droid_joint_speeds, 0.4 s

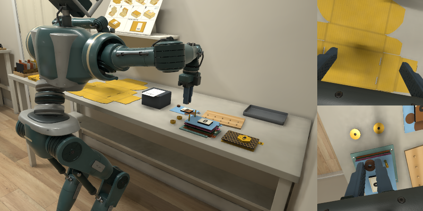R joints 50 105 -51 122 99 -85 -72, 293 -446 914, -1 1 -100, 100 4 -1, 18. L joints 109 45 -87 128 -92 92 -96, 400 139 1006, 38 1 -93, 3 -100 0, 110. Torso joints 317. Base. Camera -566 -916 1251, 76 55 -35, 60 -80 5

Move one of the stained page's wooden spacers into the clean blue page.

[0.01, 0.29, -0.21, -0.04, 0.08, 0.21, -0.32, 0.89, 0.00, 0.00, 0.00, 0.00, 0.00, 0.00, 0.00, 0.00, 0.000, 0.000, 0.000, 0.000]
